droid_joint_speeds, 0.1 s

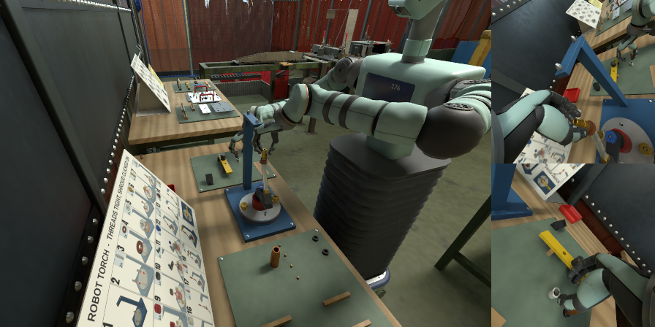R joints 15 50 -16 99 55 -68 43, 491 -360 58, 0 0 -100, 100 2 0, 29, tips 13 18 104, 20 60 105, 6 60 105. L joints 89 45 -75 100 87 -66 59, 519 8 272, -1 -1 -100, -77 63 0, 18, tips 13 -24 105, 20 -55 105, 5 -55 106. Torso joints 286. Base. Camera 781 569 624, -28 -79 -55, -95 32 1

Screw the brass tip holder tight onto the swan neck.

[0.00, 0.00, 0.00, 0.00, 0.01, 0.00, 0.00, 0.64, 0.000, 0.000, 0.000, 0.000, 0.000, 0.000, 0.000, 0.000, 0.000, 0.58, -0.39, -0.54, 0.00, 0.11, -1.30, 2.93, 0.77, 0.000, 0.000, 0.000, 0.000, 0.000, 0.000, 0.000, 0.000, 0.000, -0.001, 0.000, 0.000, 0.00]
